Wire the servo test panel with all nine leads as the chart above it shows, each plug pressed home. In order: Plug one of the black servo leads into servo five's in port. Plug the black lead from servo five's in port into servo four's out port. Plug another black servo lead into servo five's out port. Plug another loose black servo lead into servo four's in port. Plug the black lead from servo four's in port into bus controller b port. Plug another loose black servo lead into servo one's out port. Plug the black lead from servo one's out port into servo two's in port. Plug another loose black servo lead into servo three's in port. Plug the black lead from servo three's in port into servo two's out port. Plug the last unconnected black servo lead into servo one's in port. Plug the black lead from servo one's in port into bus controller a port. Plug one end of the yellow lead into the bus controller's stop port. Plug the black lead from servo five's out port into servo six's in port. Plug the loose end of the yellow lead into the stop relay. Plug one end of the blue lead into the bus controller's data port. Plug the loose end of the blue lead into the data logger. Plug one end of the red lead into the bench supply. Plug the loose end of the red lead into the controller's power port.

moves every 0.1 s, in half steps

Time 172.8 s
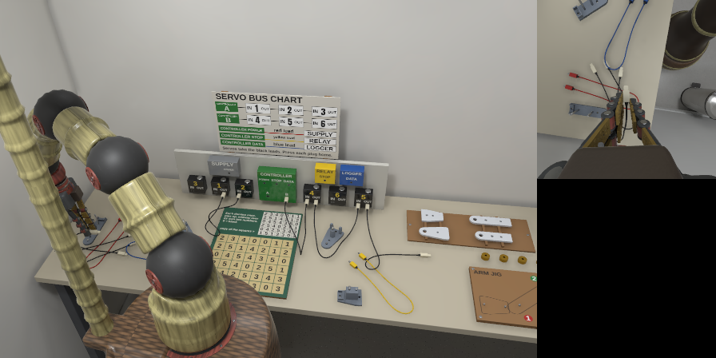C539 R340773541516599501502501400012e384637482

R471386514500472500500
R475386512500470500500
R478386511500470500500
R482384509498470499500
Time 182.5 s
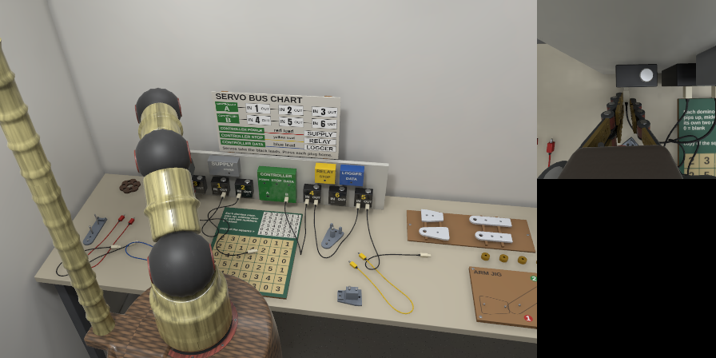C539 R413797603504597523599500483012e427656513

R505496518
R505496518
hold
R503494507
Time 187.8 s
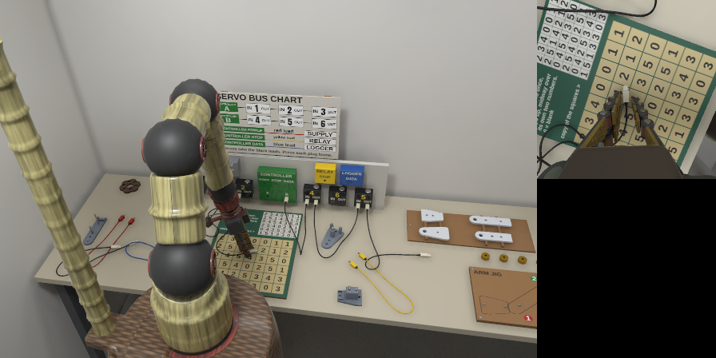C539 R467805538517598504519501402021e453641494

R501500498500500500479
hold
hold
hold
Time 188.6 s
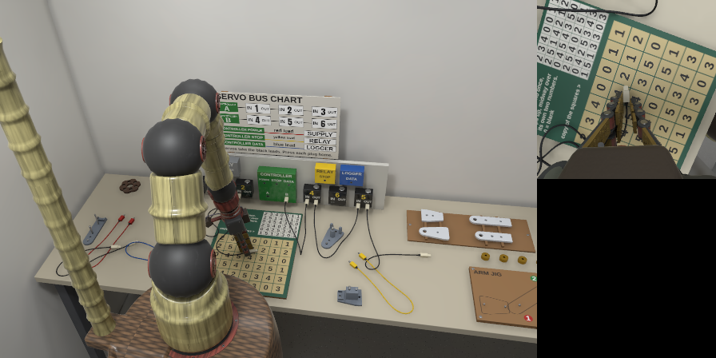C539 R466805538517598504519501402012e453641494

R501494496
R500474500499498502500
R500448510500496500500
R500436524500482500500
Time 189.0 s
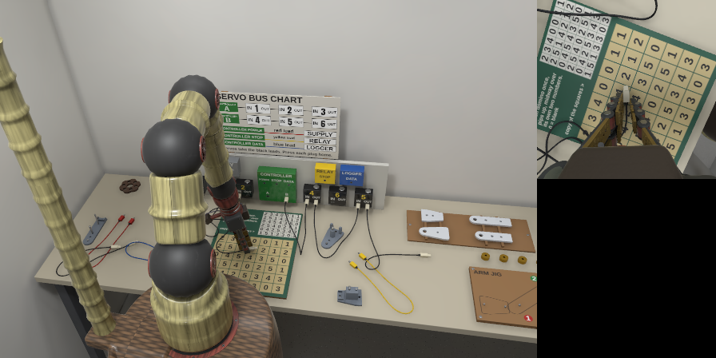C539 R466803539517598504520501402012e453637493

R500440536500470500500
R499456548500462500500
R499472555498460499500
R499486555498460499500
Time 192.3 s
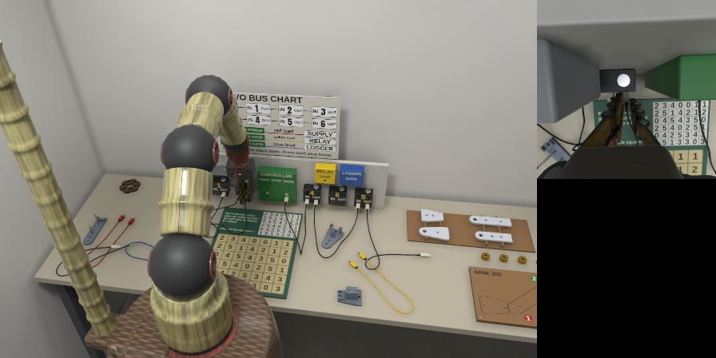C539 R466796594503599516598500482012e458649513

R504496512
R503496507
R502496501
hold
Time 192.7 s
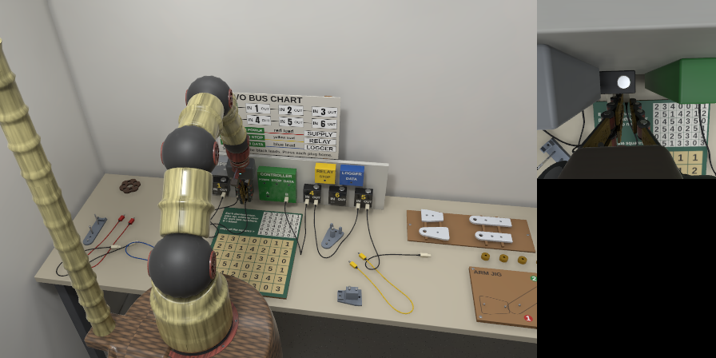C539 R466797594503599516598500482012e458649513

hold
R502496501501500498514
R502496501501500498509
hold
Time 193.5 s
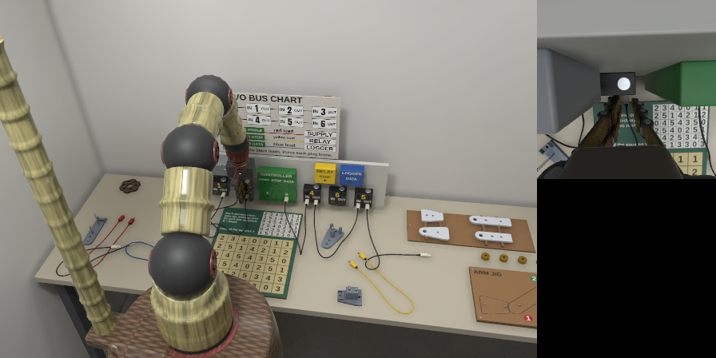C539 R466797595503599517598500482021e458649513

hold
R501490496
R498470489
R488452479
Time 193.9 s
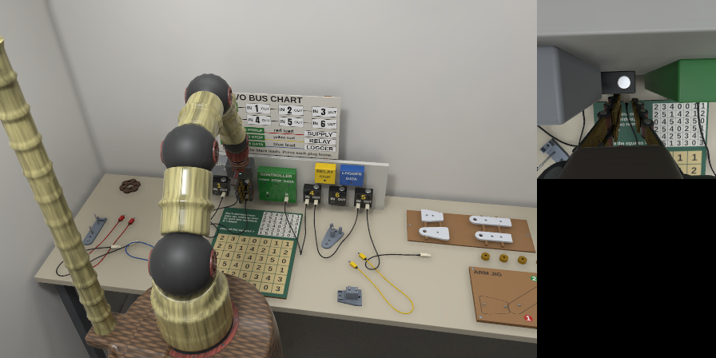C539 R466795594503598517598500482021e458647512

R451456469502506501500
R413476460500514500500
R390492459498524499500
R390496463498532499500
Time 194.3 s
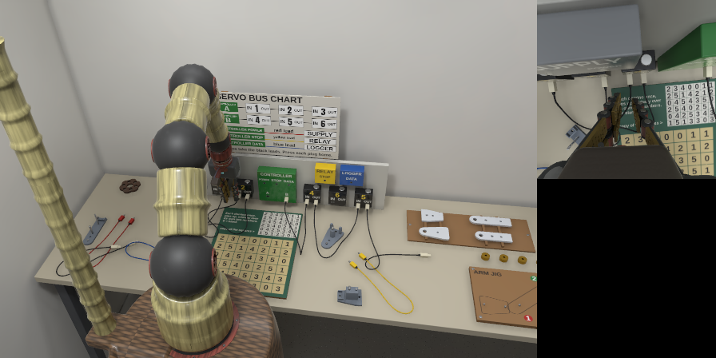C539 R450789587505598517596500473021e448639509

R393498461499538502500
R398496461501540503500
R400494463500540500500
R402496462500540500500
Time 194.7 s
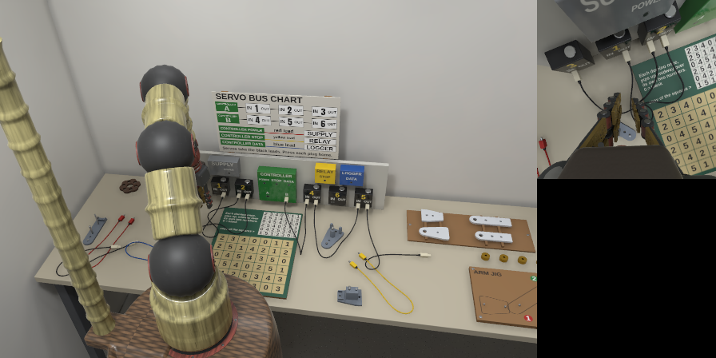C539 R428789580509598515585500448021e433637505

R404496466500542500500
R407498466501542503500
R409496467501540503500
R410496465499540502500
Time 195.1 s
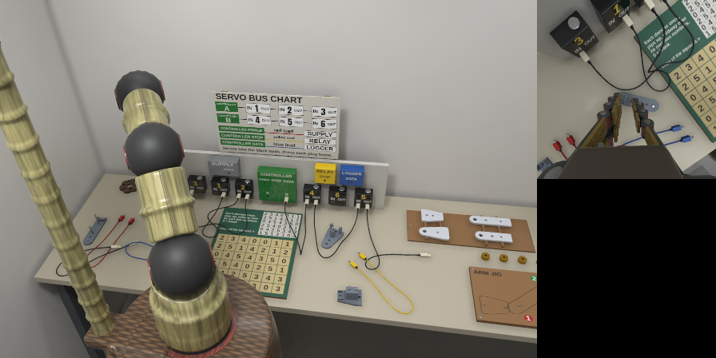C539 R408789573513598512566500425021e420638502

R409496467500540500500
R407496466500540500500
R406496464502540501500
R404494466501540503500
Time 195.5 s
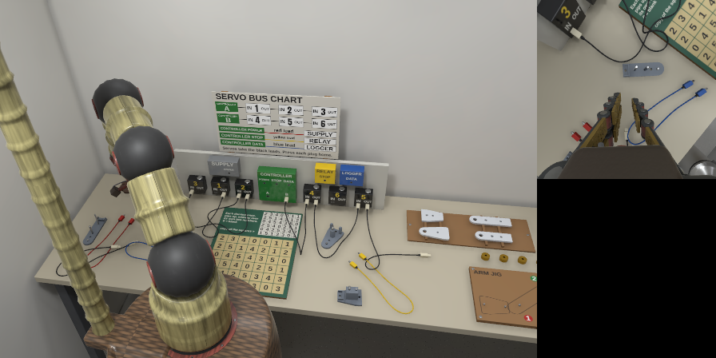C539 R388789567516598508542501409021e408641498

R402498462499540502500
R400498463499540502500
R393500461502538501500
R395506462502536501500
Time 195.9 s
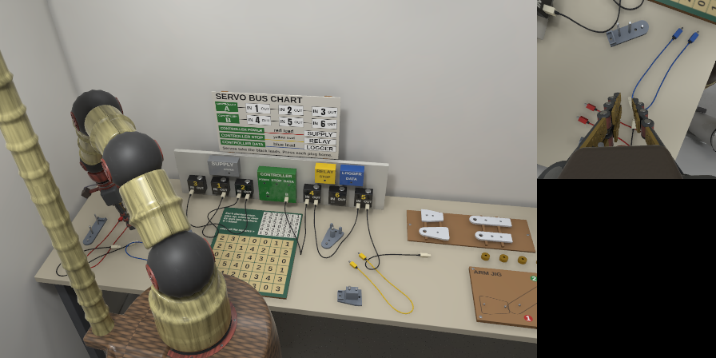C539 R367789559517598503514501401021e396646495

R410518465499530502500
R430526471499522502500
R455530481
R472526488
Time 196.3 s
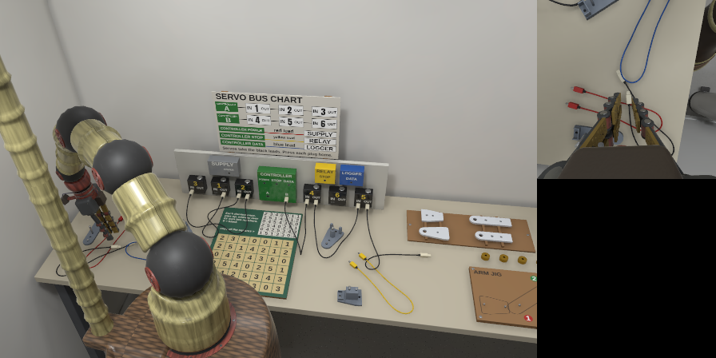C539 R351795554518598500498500400021e387654493

R486516493501500503500
R492510494
hold
hold
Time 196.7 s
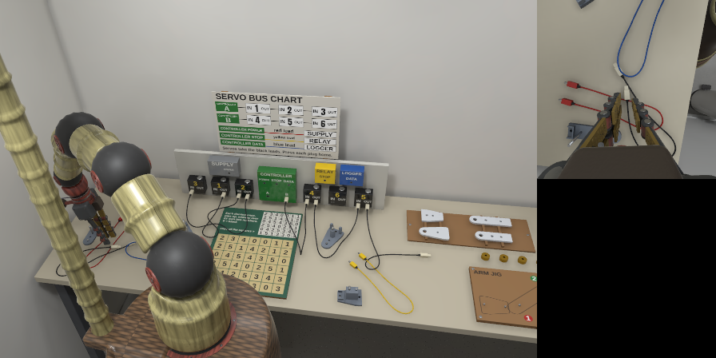C539 R348798553517599500498500400021e385657493

hold
hold
R503516495502498501496
R502534494503494499500
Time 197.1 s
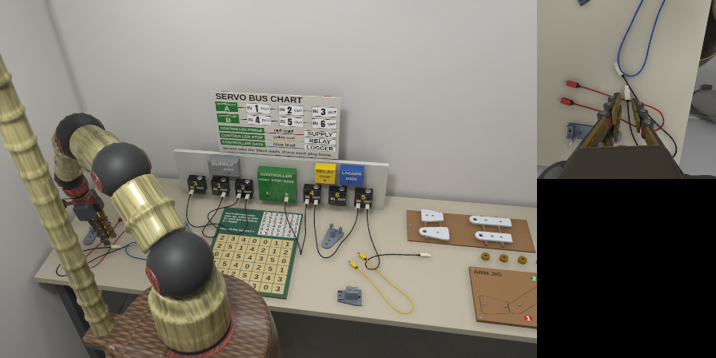C539 R349801553517599500499501400021e385658493

R503540492
R499530497500498500506
R501520498
R504512498
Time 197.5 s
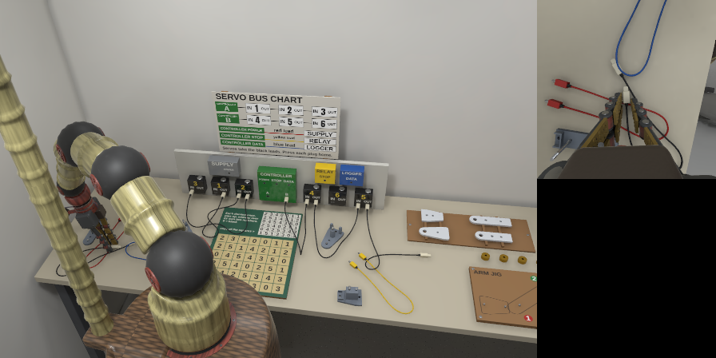C539 R348807553517598500500500400017e384664494

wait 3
R502502497
hold
hold
R502502497502500501483
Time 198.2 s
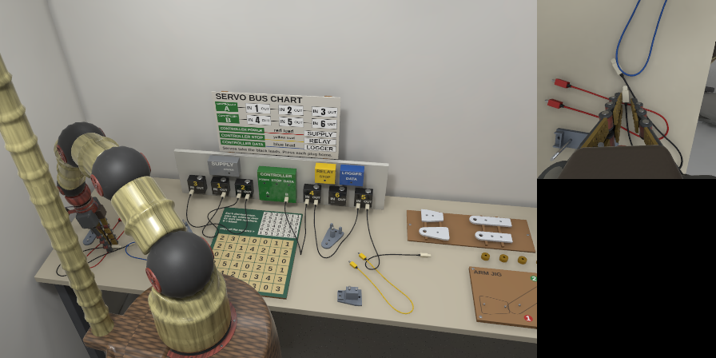C539 R348807553517599500500500400017e384665494

hold
hold
R502502497501500498500
Re492506509
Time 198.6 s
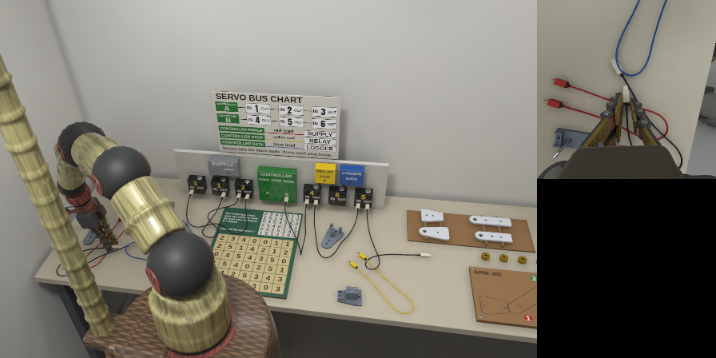C539 R348807552517599501500500400013e384665494

hold
hold
hold
hold
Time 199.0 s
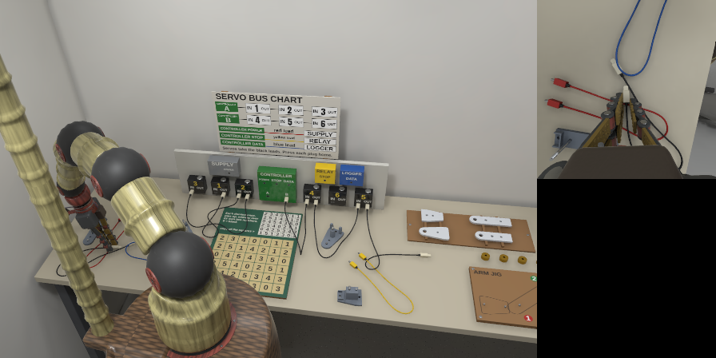C539 R348807552517599501501500400012e383664494

hold
R502476497
R498450496
R489418495502494501500
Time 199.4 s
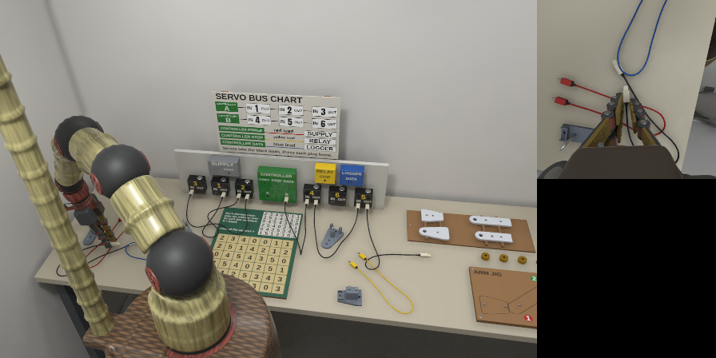C539 R348802553517599501501501400012e384660493

R485402490500488500500
R481390489498484499500
R478388490498482499500
R477386491498480499500
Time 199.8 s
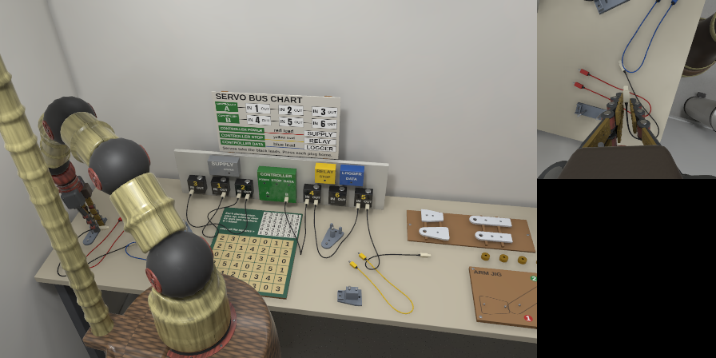C539 R343780551516599504513502401012e385644488

R477386491498478499500
R478384490498476499500
R480382491498476499500
R481382492498474499500
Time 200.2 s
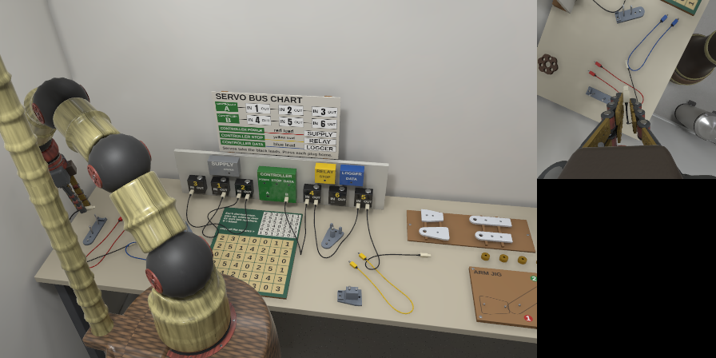C539 R339756549516599506530501405012e387629481

R486382493498474499500
R487382494498474499500
R489380495498474499500
R491380496498472499500
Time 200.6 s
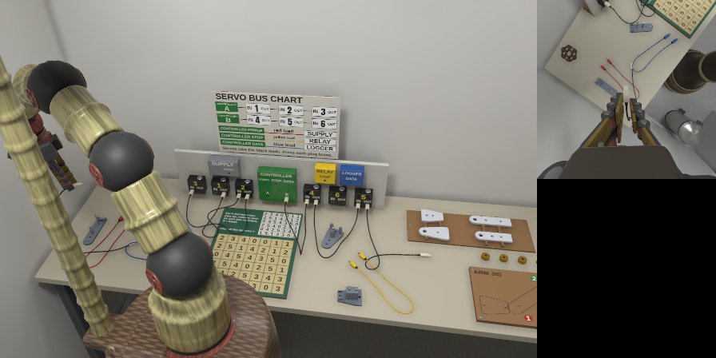C539 R336733548514599509548501412012e390617475

R493382495500472500500
R493382495500472500500
R493382495498472499500
R492382497498470499500
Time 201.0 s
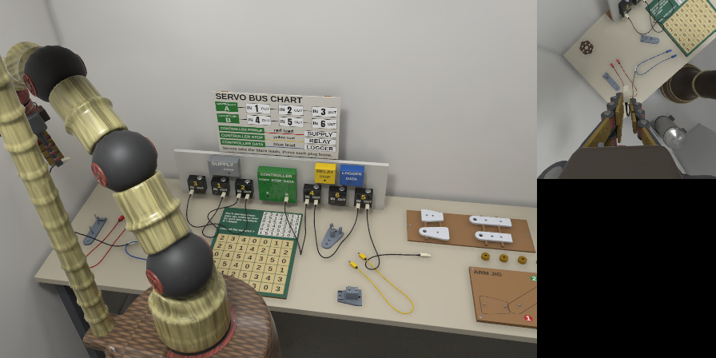C539 R334712548512599512563501422012e395606469

R492382497498470499500
R493382495500470500500
R493382495500470500500
R493382495500470500500
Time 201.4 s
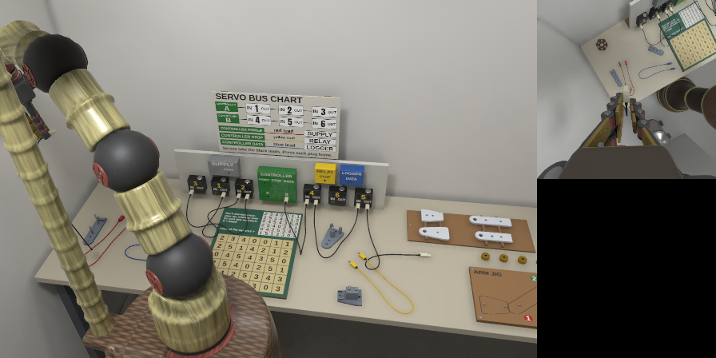C539 R332688548510599514578501438012e399599464

R496384495498470499500
R506386495499470497500
R522392493501470498500
R556416490500470500500
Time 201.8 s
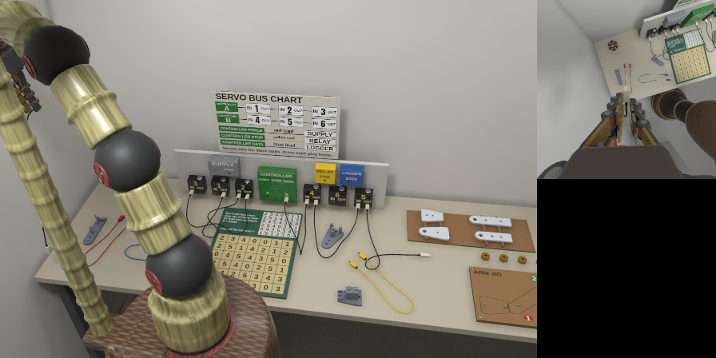C539 R333665547507598516590500457012e403593460

R588444488500470500500
R608474487500472500500
R611494486498472499500
R609508485498472499500
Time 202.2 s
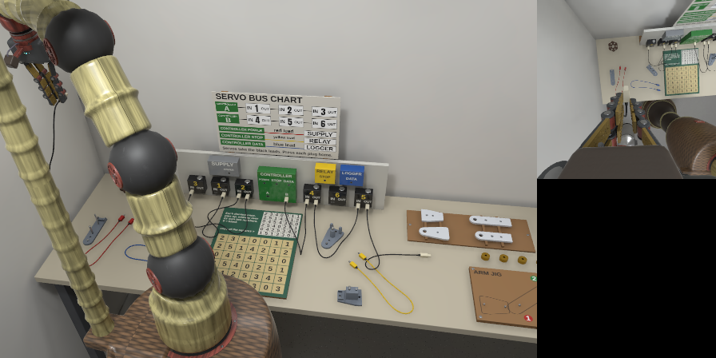C539 R356659545503598517598501479012e418584451

R608512487498472499500
R608510487498472499500
R611508486499474497500
R614508486501474498500
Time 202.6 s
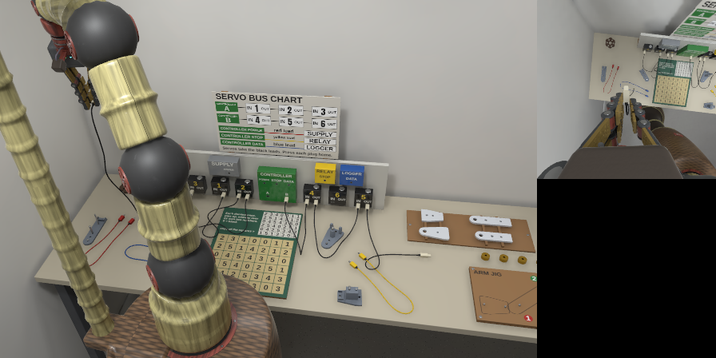C539 R379662543500598517600501499012e431578442

R612508485501474498500
R611508486498474499500
R610508488498476499500
R610510488499476497500
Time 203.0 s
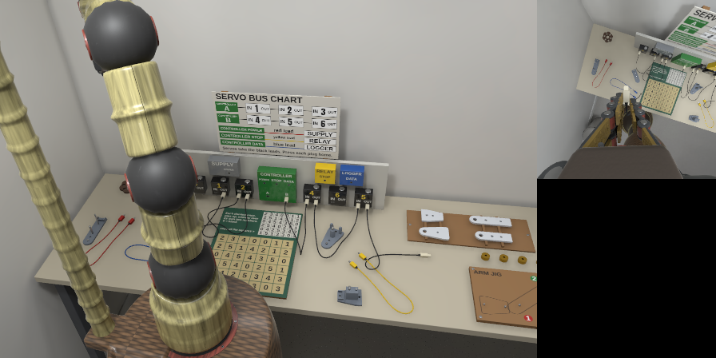C539 R402664541496598517598501518012e441575434

R610508488501478498500
R611508486501478498500
R612508485499478497500
R612510485499480497500
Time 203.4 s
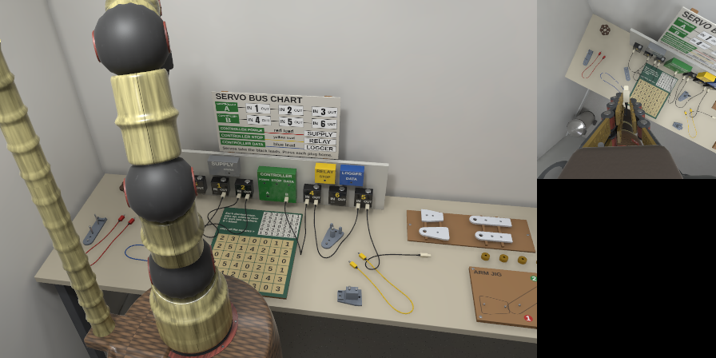C539 R425667538493598517594501533012e447574427

R611510486498482499500
R610508488499486497500
R610508488
R611508486501498498500
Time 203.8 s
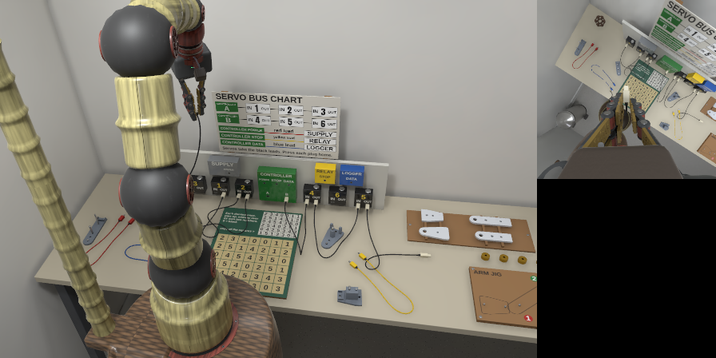C539 R445669537492598516591501541012e450574424

R611510486
R613510488
R610510488
R597508489
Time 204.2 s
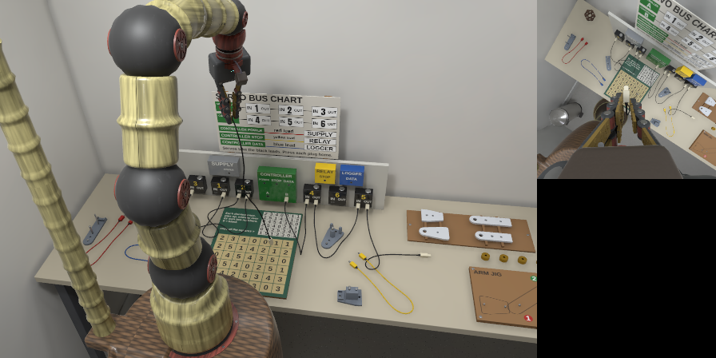C539 R471672534491598516591501541012e452574425

R580506489
R559504492
R542502495
R527500496
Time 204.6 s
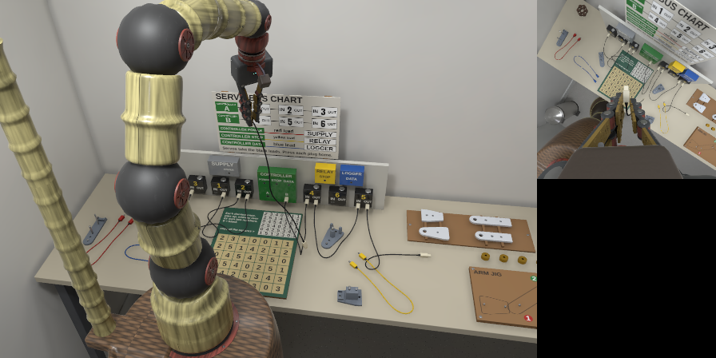C539 R482673533492598516591500541012e454575427

R517502497
R509524497
R504552498
R494584505
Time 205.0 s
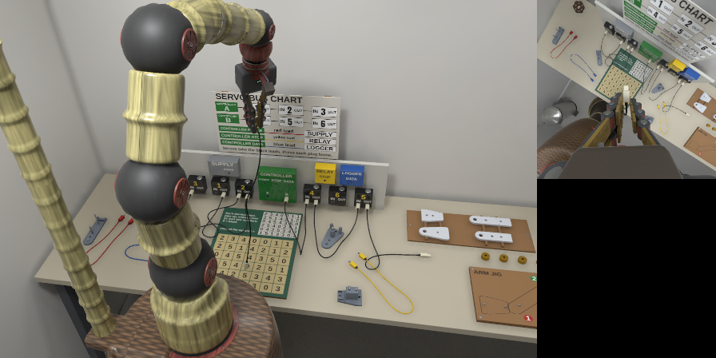C539 R484681533493598516591500541012e456576429

R488594511
R489564509
R496522502
hold
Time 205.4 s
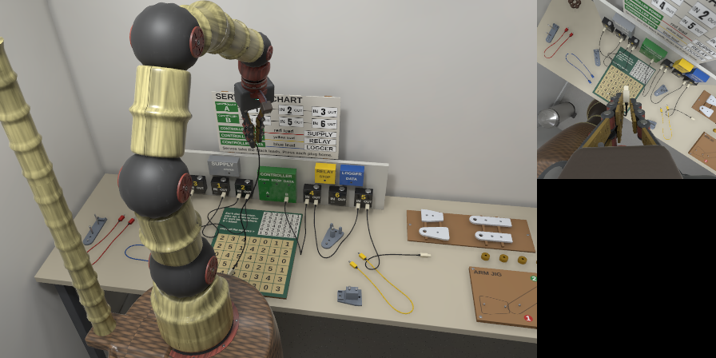C539 R482693536493598516591500541012e457578435

R501494491500500500500
hold
hold
hold
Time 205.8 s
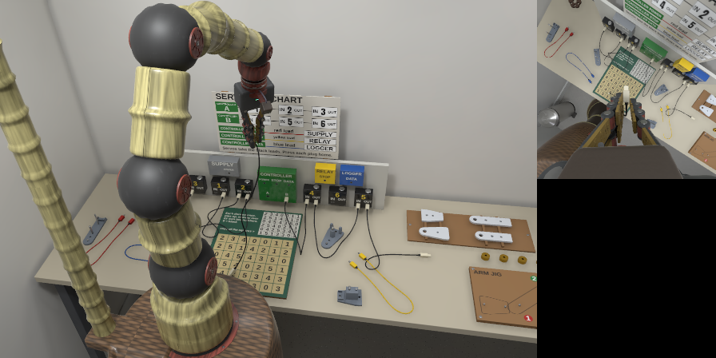C539 R482692535493599516591500541012e457578435

hold
R501498498
hold
hold
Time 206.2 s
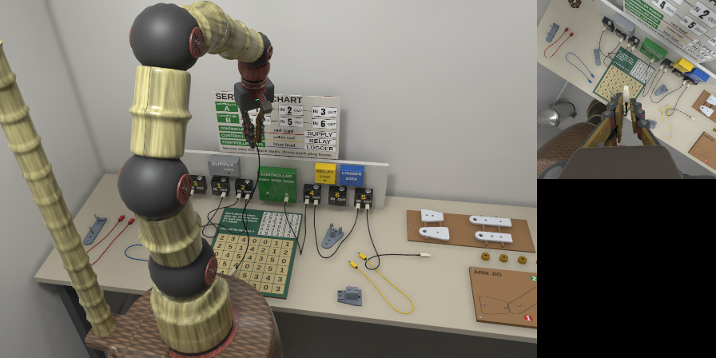C539 R482692535493599516591500541012e457578435

hold
R482534519
R463570543
R447584563
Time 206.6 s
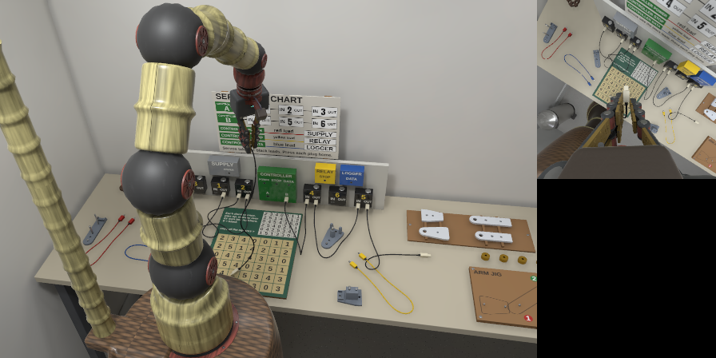C539 R477702541493599515591500541012e458580442

R440570573
R437566571502506501500
R438566566504514501500
R443568565504520501500
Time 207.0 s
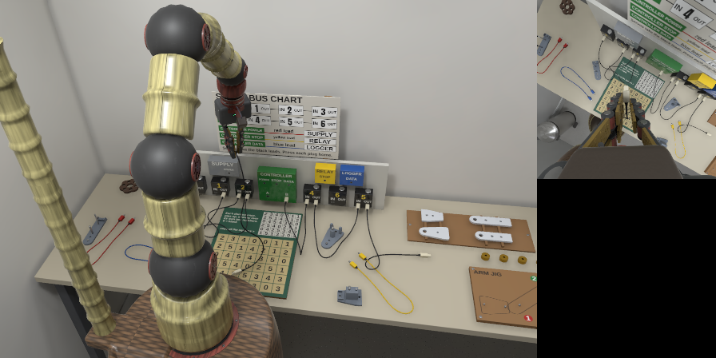C539 R464717557494599515594500535012e457587458

R446572565504524501500
R451580564502526501500
R453584562502528501500
R455586562504528501500
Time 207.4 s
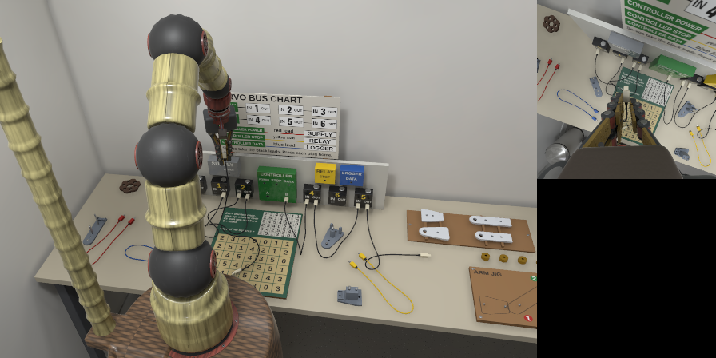C539 R454734571497599516599500517012e453598475

R455586559504528501500
R457588555504528501500
R459590552503528499500
R460594548503528499500
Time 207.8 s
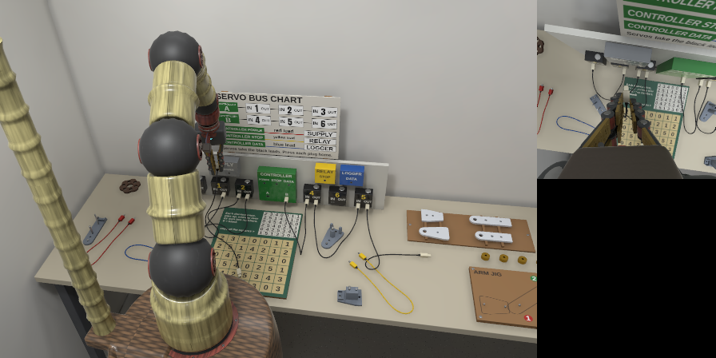C539 R445753582501599517600500497012e448612491

R462598542503526502500
R465600534503524502500
R469602527504520501500
R474596524503512499500
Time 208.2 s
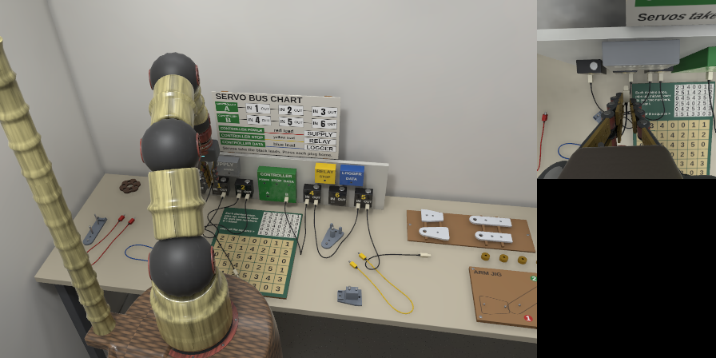C539 R438772589503599517598500482012e442629503

R481590521
R486576520
R491568516
R497550515
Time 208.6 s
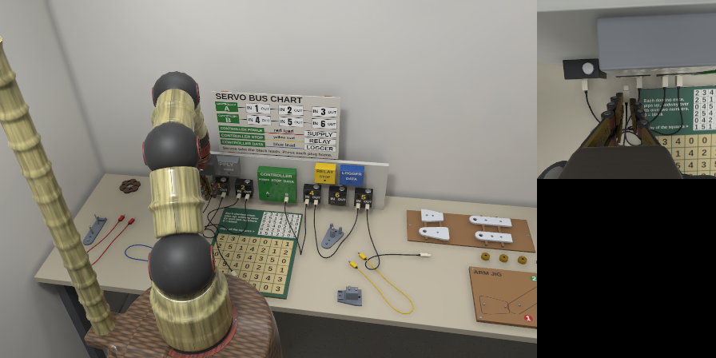C539 R435792594503599517598500480012e440644510

R500538510
R503522507
R502514501
hold
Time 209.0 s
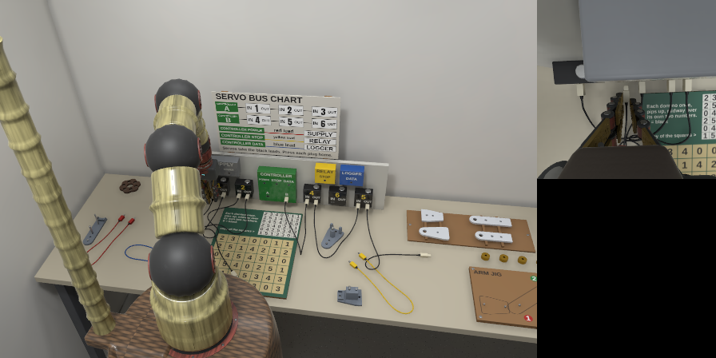C539 R435797596503598518598500481012e440650512

hold
R502496497
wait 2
R501496498
hold
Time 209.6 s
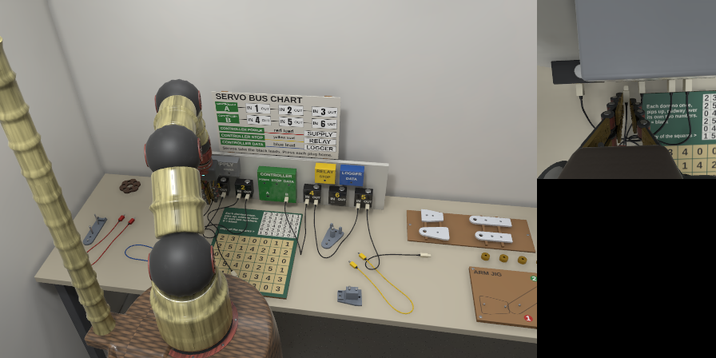C539 R435797596503598518598500481012e440650512

R501494498
hold
hold
hold
R502496501497498501500
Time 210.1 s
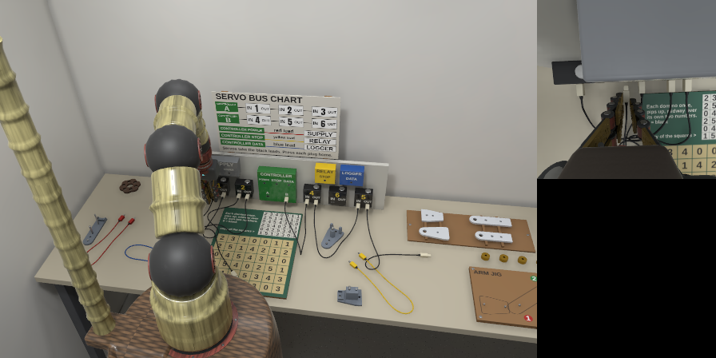C539 R435797596503598517598500481012e440650512

R503496507494496501500
R502496511494498501500
R504496512
R505496511
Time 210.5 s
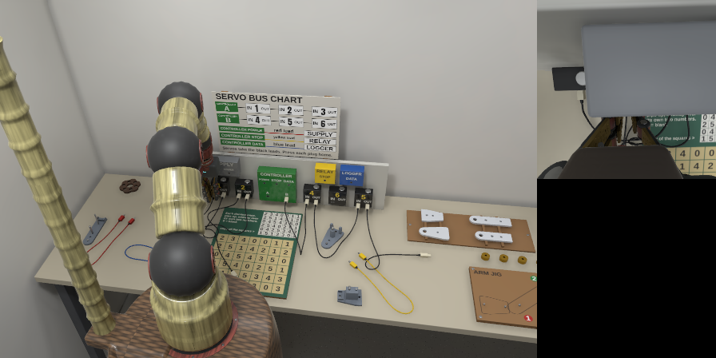C539 R436797598503599514598500482012e440653514

R505494511
R504496515
R505496521
R505496518
